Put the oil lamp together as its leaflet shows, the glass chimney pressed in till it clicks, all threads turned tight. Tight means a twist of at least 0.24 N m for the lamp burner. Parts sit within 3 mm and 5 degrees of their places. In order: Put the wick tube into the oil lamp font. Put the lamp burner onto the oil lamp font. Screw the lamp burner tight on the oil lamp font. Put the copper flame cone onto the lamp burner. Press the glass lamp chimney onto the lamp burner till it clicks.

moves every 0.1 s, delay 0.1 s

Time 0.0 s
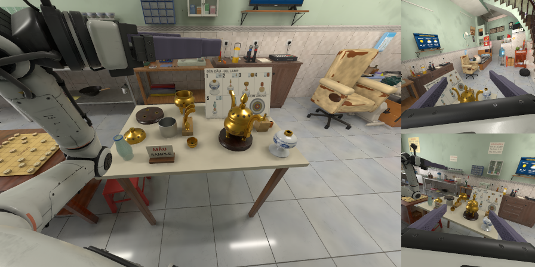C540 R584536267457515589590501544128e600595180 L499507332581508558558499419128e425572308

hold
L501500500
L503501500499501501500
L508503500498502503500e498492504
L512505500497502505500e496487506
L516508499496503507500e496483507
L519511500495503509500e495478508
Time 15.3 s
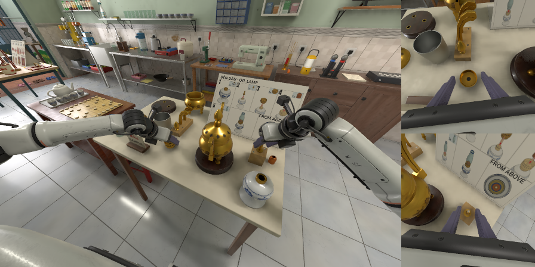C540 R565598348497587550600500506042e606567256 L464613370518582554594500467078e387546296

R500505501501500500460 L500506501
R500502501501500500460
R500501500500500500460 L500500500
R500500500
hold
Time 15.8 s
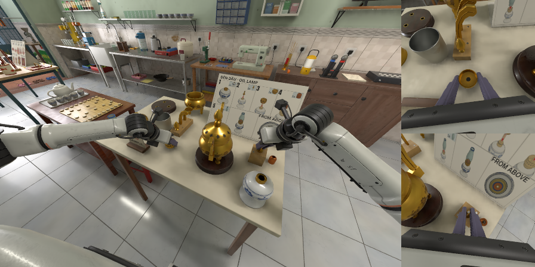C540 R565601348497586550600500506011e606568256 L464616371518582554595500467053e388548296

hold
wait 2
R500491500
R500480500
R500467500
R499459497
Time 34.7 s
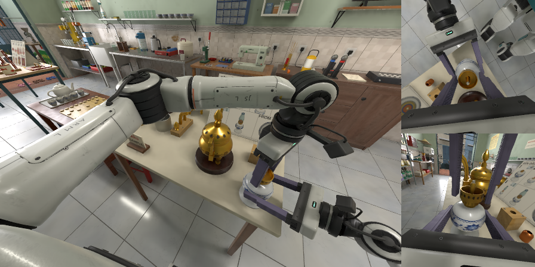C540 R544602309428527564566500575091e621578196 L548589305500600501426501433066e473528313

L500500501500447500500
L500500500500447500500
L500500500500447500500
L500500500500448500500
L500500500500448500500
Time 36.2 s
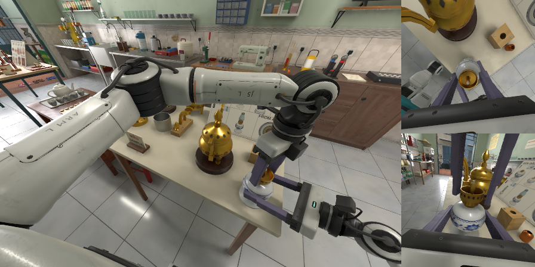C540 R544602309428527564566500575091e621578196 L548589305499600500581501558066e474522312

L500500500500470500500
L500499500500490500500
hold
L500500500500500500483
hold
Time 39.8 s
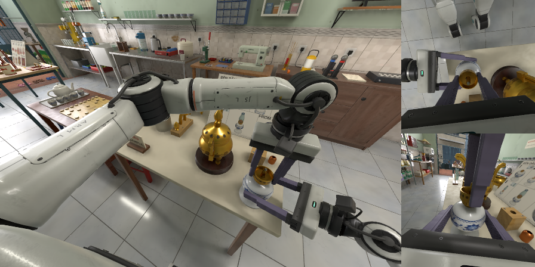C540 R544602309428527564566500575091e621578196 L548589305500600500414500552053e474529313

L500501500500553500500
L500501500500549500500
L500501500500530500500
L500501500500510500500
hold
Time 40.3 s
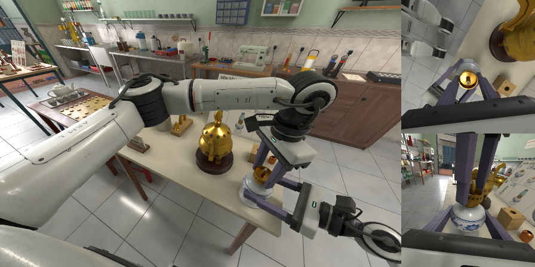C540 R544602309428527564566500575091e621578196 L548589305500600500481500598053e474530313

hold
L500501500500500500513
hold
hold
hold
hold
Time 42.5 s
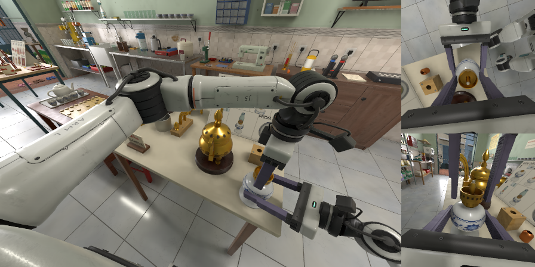C540 R544602309428527564566500575091e621578196 L548589305500600500449500414066e473527313

L500500500500447500500
L500500500500447500500e500501500
L500499500500448500500
L500499500500448500500
L500500500500447500500
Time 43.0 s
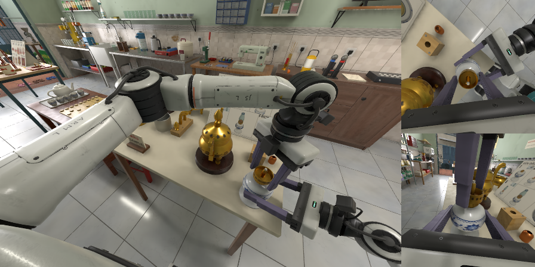C540 R544602309428527564566500575091e621578196 L548589305500600500545500411066e473526313

L500500500500447500500
L500500500500448500500
L500500500500448500500
L500500500500448501500
L500500500500448501500
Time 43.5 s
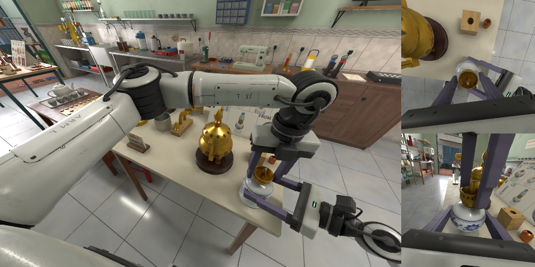C540 R544602309428527564566500575091e621578196 L548589305500600500600500491066e473525312

L500500500500447500500
L499500500500447500500
L500500500500448500500
L500499499500460500500
L500499499500481500500
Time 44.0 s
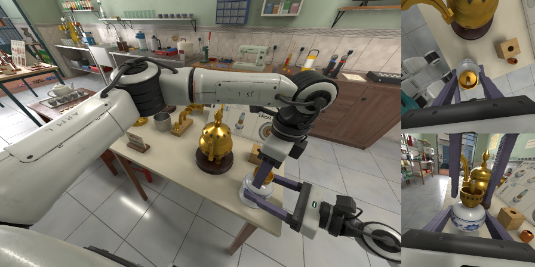C540 R544602309428527564566500575091e621578196 L548589305499600500568500573066e474522312

L500500500
hold
L500500500500500500483
hold
hold
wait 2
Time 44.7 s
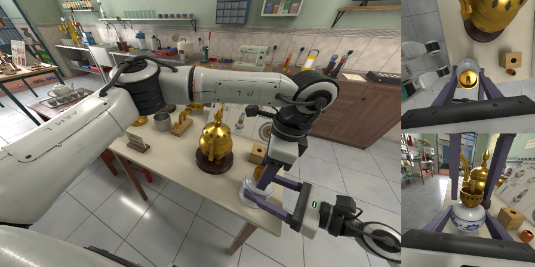C540 R544602309428527564566500575091e621578196 L548589305500600500546500589066e474522312

R500499500
hold
L500500500500500500494
L500500500500512500500
L500500500500534500500
L500501500500548500500
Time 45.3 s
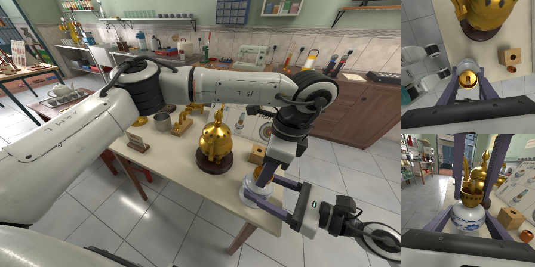C540 R544602309428528564566500575091e621578196 L548589305500600500559500581053e473522312

L500501500500552500500
L499501500500553500500
L499501500500553500500
L500501500500552500500
L500501500500552500500
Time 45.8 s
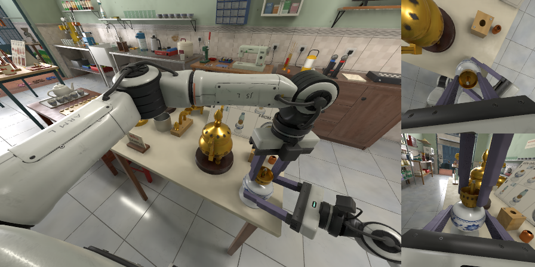C540 R544602309428528564566500575091e621578196 L548589305500600500600500494053e474524312

L500501500500553500500
L500501500500553500500
L500501500500552500500
L500501500500552500500
L500501500500553500500
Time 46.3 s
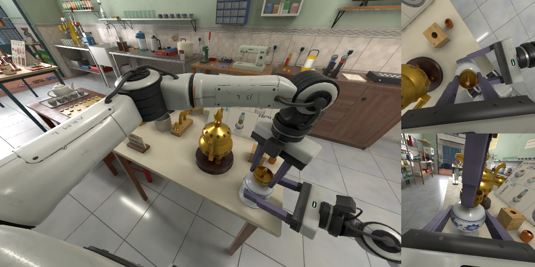C540 R544602309428527564566500575091e621578196 L548589305500600500549501413053e474526313

L500501500500553500500
L500501500500553500500
L500501500500553500500
L500501500500552500500
L500501500500552500500
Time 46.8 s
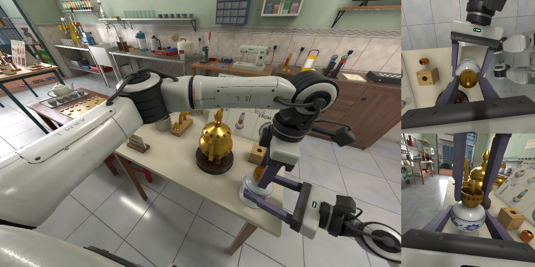C540 R544602309428527564566500575091e621578196 L548589305500600500451500413053e474528313

L500501500500553500500
L500501500500553500500
L500501500500552500500
L500501500500552500500
L500501500500553500500
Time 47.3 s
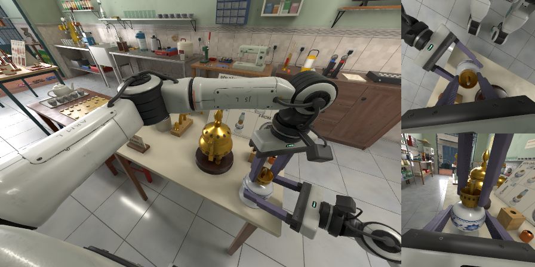C540 R544602309428528564566500575091e621578196 L548589305500600500400500494053e474529313

L500501500500553500500
L500501500500553500500
L500501500500553500500
L500501500500552500500
L500502500500552500500
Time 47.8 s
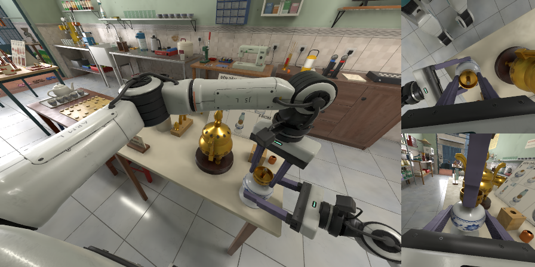C540 R544602309428528564566500575091e621578196 L548589305500600500442500582053e474530313

L500502500500541500500
L500501500500519500500
hold
hold
L500501500500500500513
hold
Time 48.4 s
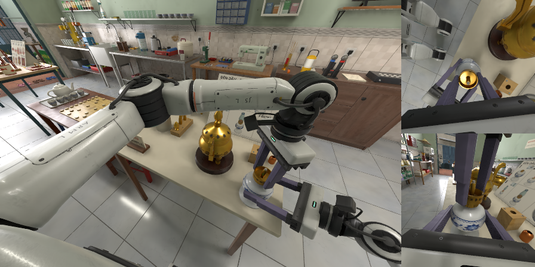C540 R544602309428528564566500575091e621578196 L548589305500600500486500599053e474530313

hold
L500501500
L500500500500496500500
L500500500500478500500
L500499500500460500500
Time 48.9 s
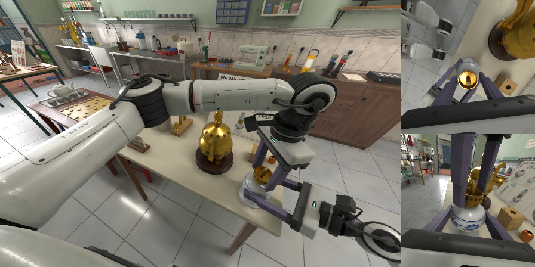C540 R544602309428528564566501575091e621578196 L548590305500600500485500599066e474530313

L500499500500452500500
L500500500500450500500
L500500500500449500500
L500500499500449500500
L499500499500450500500
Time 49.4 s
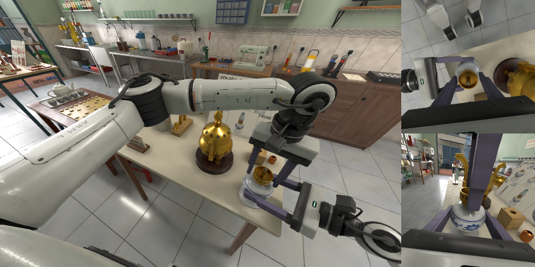C540 R544602309428528564566501575091e621578196 L548590305500600500413500550066e474529313

L500500500500450500500
L500499500500450500500
L500499500500450499500
L500500500500450499500
L500500500499450500500
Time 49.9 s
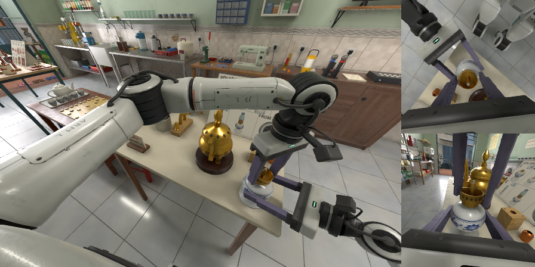C540 R544602309428528564566500575091e621578196 L548589305500600500406500466066e473528313

L500500499499450500500
L500500500500450500500
L500500500500450500500
L500499500500450500500
L500499500500450500500
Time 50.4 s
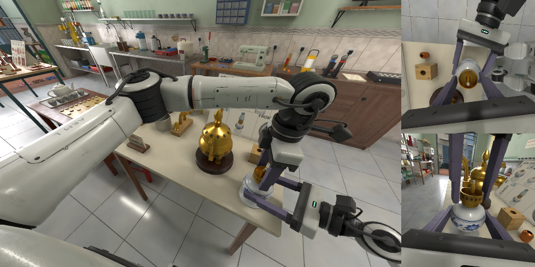C540 R544602309428528564566500575091e621578196 L548590305500600500483500401066e473527313

L500500500500450500500
L500500500500450500500
L500500500500453500500
L500500500500471500500
L500500499500490500500
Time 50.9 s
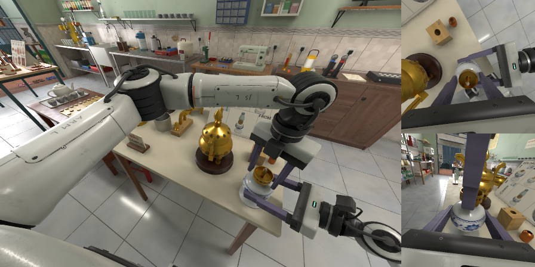C540 R544602309428528564566500575091e621578196 L548589305500600500570500429066e473526313

hold
L500500500500501500476
hold
hold
hold
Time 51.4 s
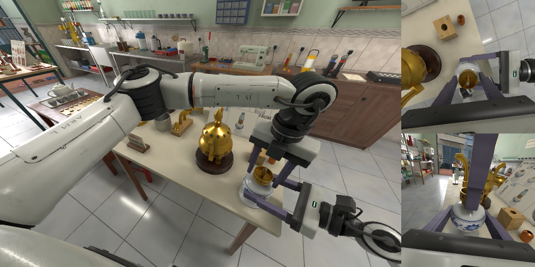C540 R544602309428528564566500575091e621578196 L548589305500600500576500435066e473525313

L499500500500503500500
L499500500500518500500
L500500500500534500500
L500500500500541500500
L500500500500542500500
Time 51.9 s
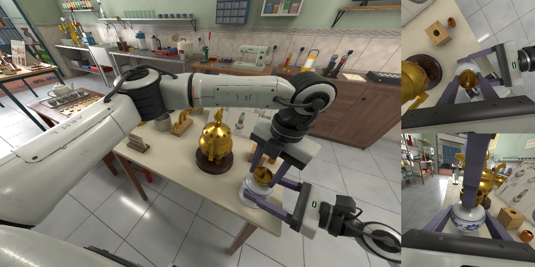C540 R544602309428528564566500575091e621578196 L548589305500600500555500417053e473526313

L500500500500543500500
L500500500500543500500
L500500500501542500500
L499500500501541500500
L499500500500536500500
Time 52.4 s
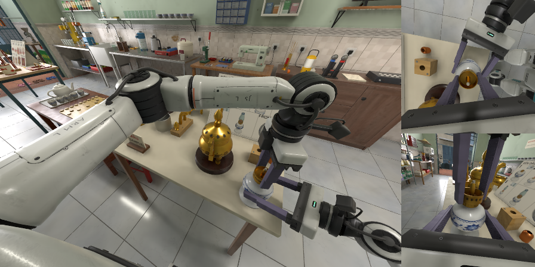C540 R544602309428528564566500575091e621578196 L548589305500600500485500401053e473527313

L500500500500531500500
L500500500500528500500
L500500500501525500500
L500500500501516500500
hold
